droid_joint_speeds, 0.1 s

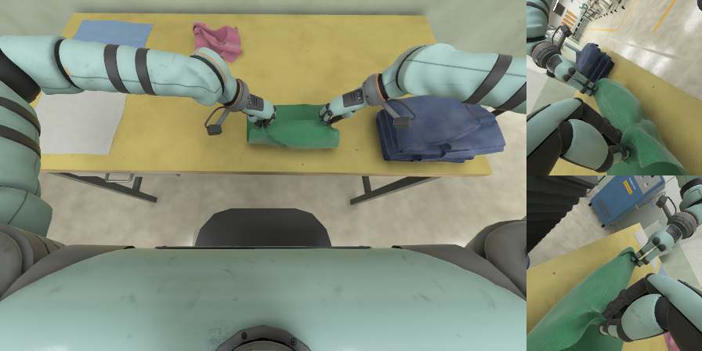R joints 69 81 -72 120 119 -47 -40, 424 -184 909, 18 3 -98, -3 100 2, 0, tips 12 34 105, 18 45 105, 4 47 107. L joints 84 51 -82 119 83 -46 11, 414 -1 909, 19 -4 -98, -2 100 -4, 0, tips 14 -33 104, 18 -42 106, 3 -41 105. Torso joints 228. Base. Head 0 63. Camera 126 -1 1324, 32 0 -95, 0 -100 0

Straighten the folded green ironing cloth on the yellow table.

[0.08, -0.37, -0.02, -0.65, 0.45, -0.42, -0.10, 1.00, 0.000, 0.000, 0.000, 0.000, 0.000, 0.000, 0.000, 0.000, 0.000, 0.02, -0.18, -0.03, -0.67, 0.88, 0.03, -0.83, 1.00, 0.000, 0.000, 0.000, 0.000, 0.000, 0.000, 0.000, 0.000, 0.000, 0.000, 0.000, 0.000, 0.00, 0.00, 0.00]
